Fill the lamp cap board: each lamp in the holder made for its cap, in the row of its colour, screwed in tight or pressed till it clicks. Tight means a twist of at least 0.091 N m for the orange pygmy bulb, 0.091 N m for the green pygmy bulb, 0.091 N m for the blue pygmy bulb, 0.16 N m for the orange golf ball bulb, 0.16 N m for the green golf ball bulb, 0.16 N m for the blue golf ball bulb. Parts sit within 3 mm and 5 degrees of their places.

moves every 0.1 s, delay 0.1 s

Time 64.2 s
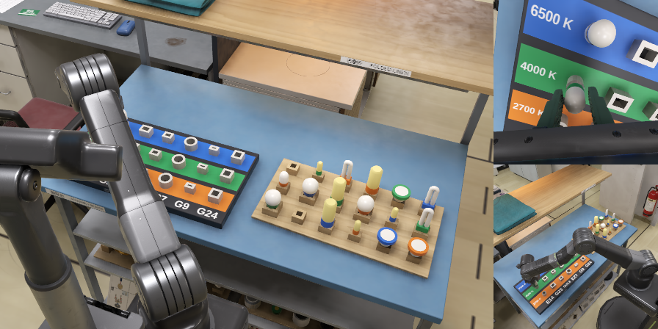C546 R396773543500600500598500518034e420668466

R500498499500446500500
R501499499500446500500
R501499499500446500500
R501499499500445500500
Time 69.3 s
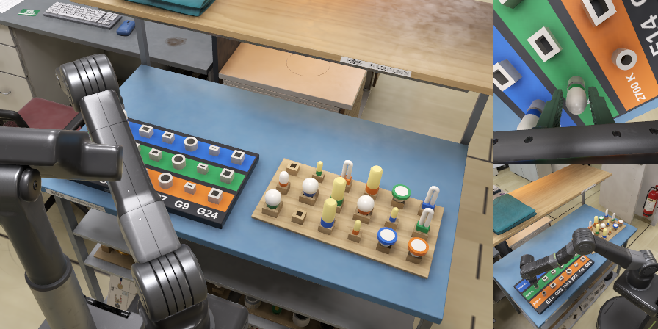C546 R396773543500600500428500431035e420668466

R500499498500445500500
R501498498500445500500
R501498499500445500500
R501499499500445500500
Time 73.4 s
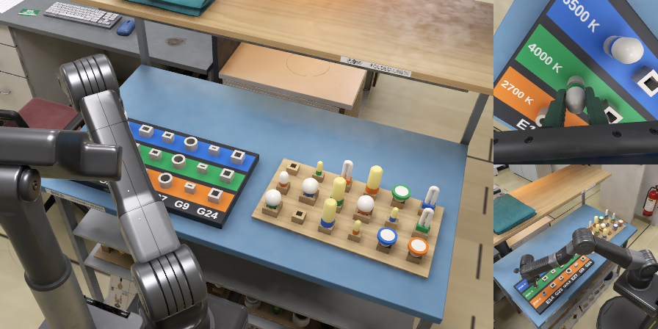C546 R395774543500600500597501525025e420668466

R501499498500556499500
R501499498500555499500
R501499498500555500500
R501499499500555500500
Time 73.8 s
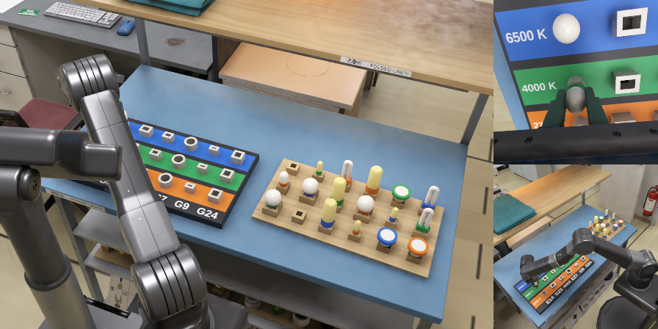C546 R395774543500600500589500454025e420668466

R501499499500555500500
R501499498500555500500
R501499498500555500500
R501499498500555500500
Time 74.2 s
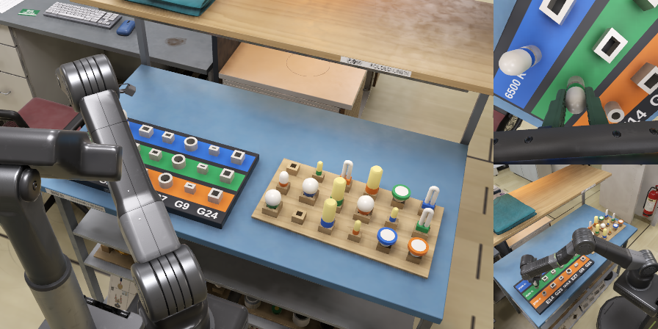C546 R395774543500600500525500403025e420668466

R501499498499554500500
R501499498499548500500
R501499498500540500500
R501499498500530500500
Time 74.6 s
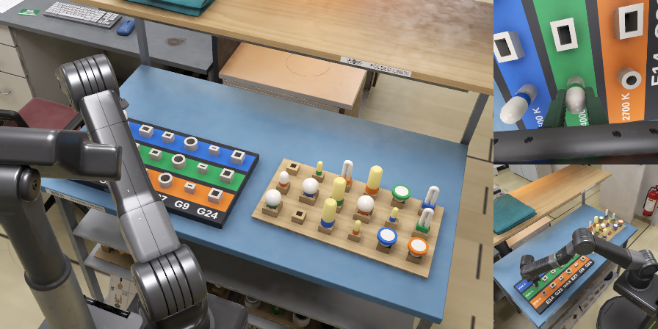C546 R395774543500600500443500418026e420668466

R500499499500521500500
R500499499500512500500
hold
R501499499
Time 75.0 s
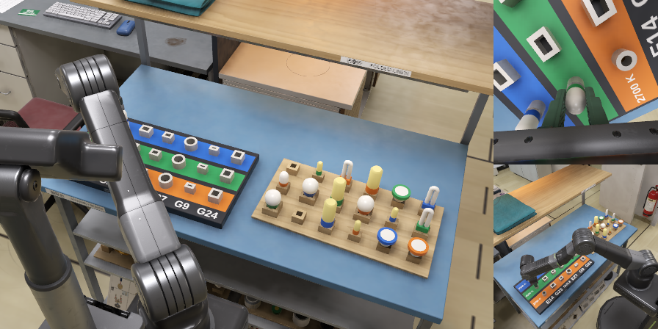C546 R395774543500600500425500434025e420668466

hold
R501499499500501500515
hold
hold
hold
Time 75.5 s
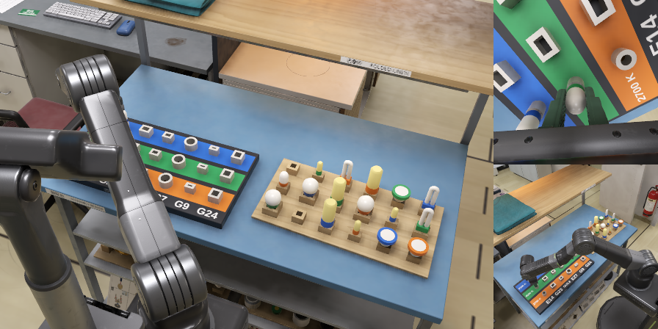C546 R396774543500600500424500435035e420668466

R500497499
R500488499
R501476498
R505465497500495500500
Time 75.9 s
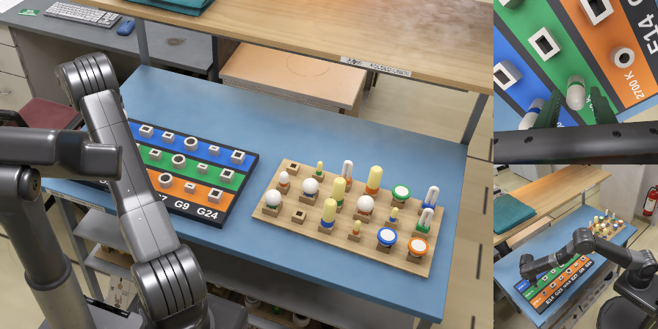C546 R396771543500600500424500435040e420668466

R512459495500489500500
R530463489500483500500
R547472483500478500500
R557483480500476500500
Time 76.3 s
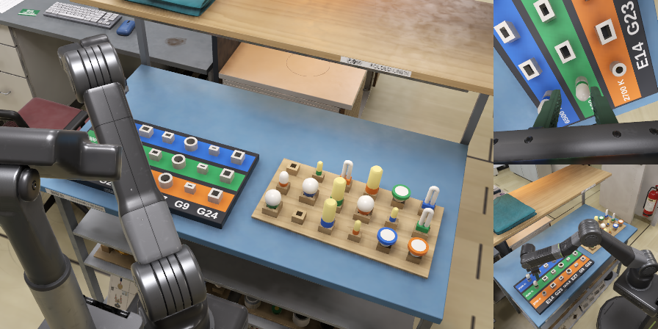C546 R405755540500600500438500421040e426658461

R559493480500476500500
R560498479500476500500
R560499479500476500500
R561499479500476500500
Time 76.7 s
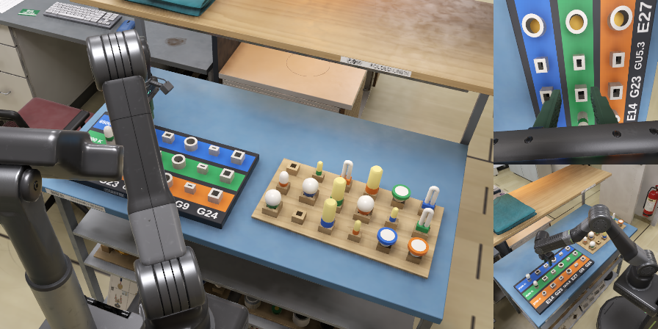C546 R431753532500600500471500404040e439646454

R561499479500476499500
R561499479500475499500
R560499479500475499500
R560499479499476500500
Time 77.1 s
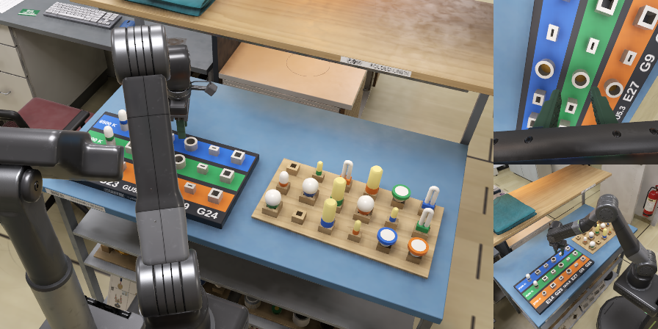C546 R458752524500600501508501400040e452639450

R560500479499476500500
R561502479500476499500
R560504478500475499500
R559507479500475500500
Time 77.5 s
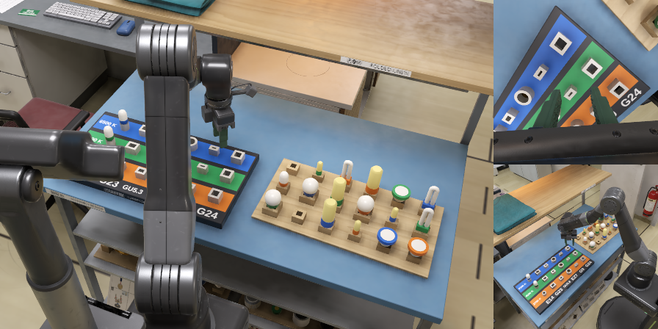C546 R488754515500600500547500412040e468636446

R559510480500476500500
R559513480500476499500
R557516480500476499500
R548516483500475499500
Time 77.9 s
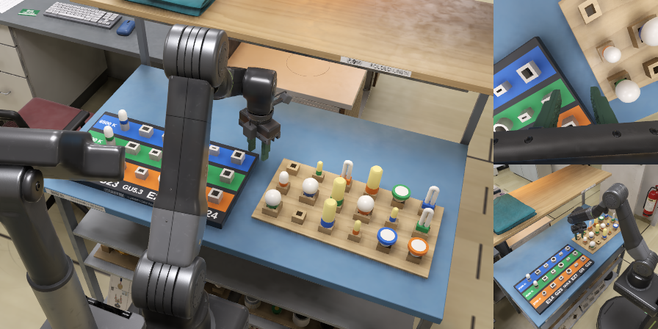C546 R513759507499600500576501435040e481638447

R537513487500476499500
R524509491500481499500
R514505494500486499500
R506502497
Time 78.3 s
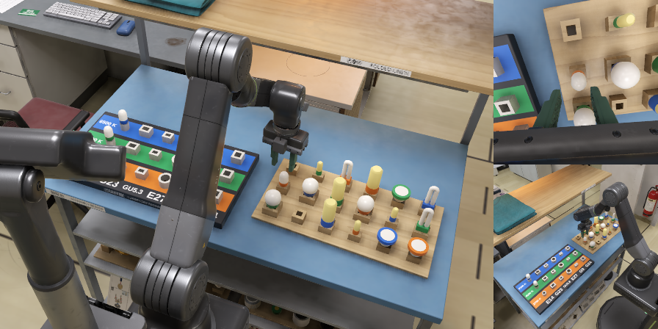C546 R525764503500600500591500457040e487640448

R501500499500498500500
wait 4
R499500500
R498500500
hold
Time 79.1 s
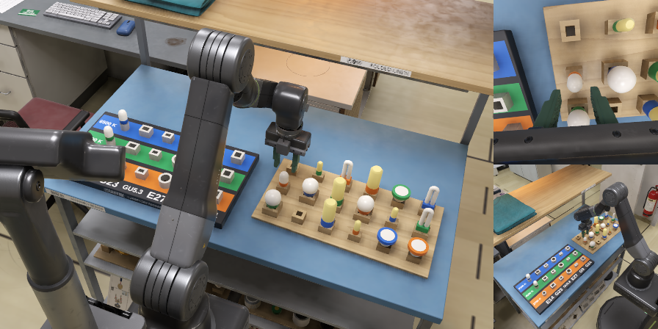C546 R526764503500600500592500461040e488641449

hold
hold
R500505499
R500512499
R499518499
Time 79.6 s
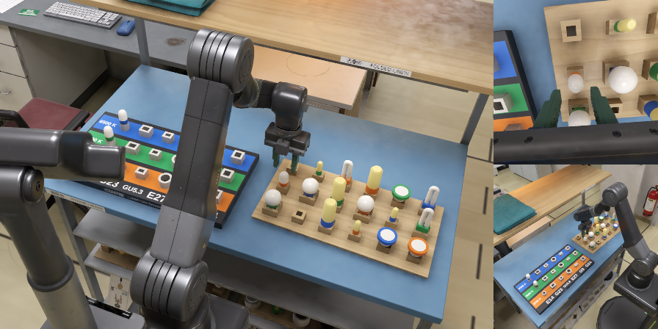C546 R526765503500600500592500461040e488641449

R499520499
R499520499
R500518499
R500513499
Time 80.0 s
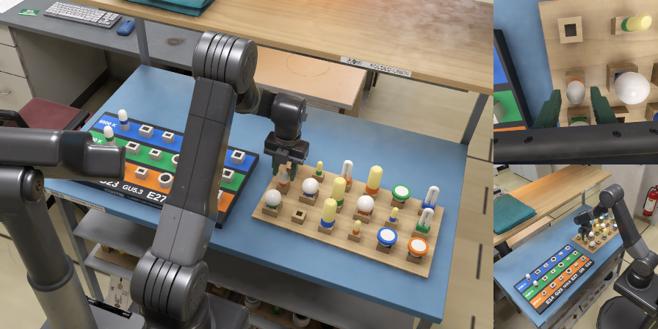C546 R526774503500600500592500461040e490646454

R500506499501500500460
R499502499
hold
hold
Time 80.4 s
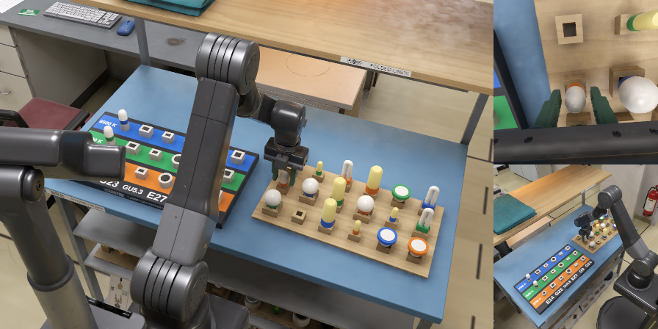C546 R526778503500600500592500461040e490647456

hold
R500499499
R500497499
R500489499
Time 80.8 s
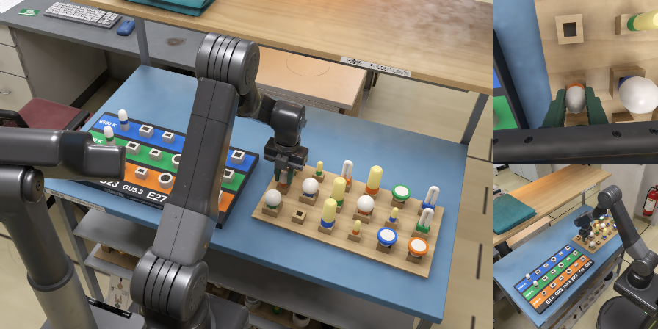C546 R526778503500600500592500461025e490647456

R500478499500498500500
R499466499500491500500
R497458500500482500500
R484456502500470500500
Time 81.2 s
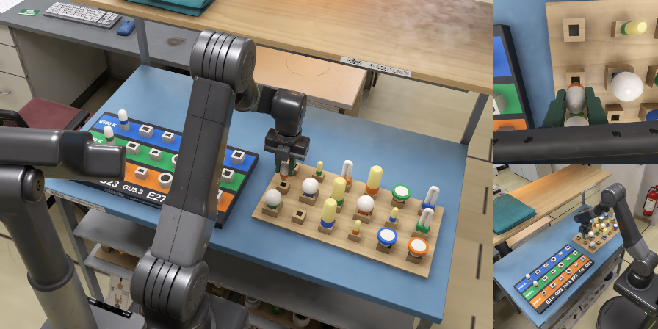C546 R526767503500600501595500470025e489643451

R469461504499461500500
R454473507499457499500
R445485509500457500500
R440493510500457500500
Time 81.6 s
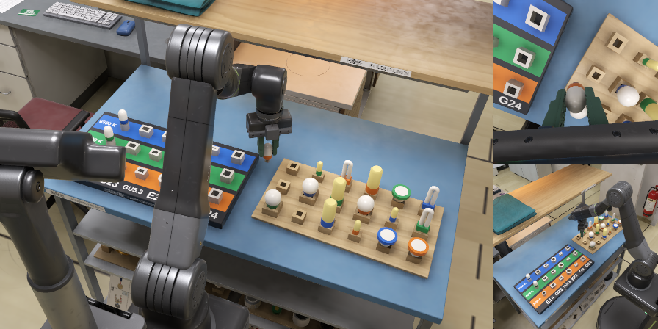C546 R510752505501600500596500528025e479635442

R440496509500457501500
R440498509500457501500
R440499509500457501500
R440500510500457501500
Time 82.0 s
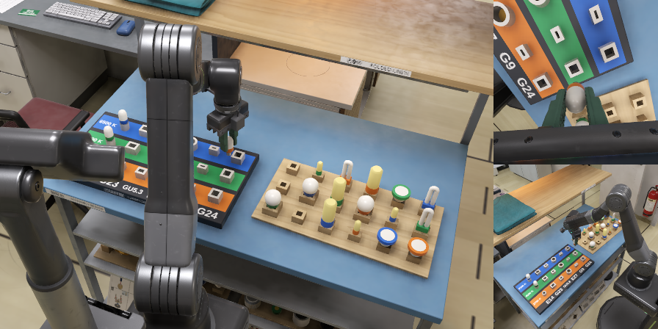C546 R480751510500600499551500586025e464633441

R440500510501457501500
R440499509501457501500
R440499509500457500500
R440499509500457500500
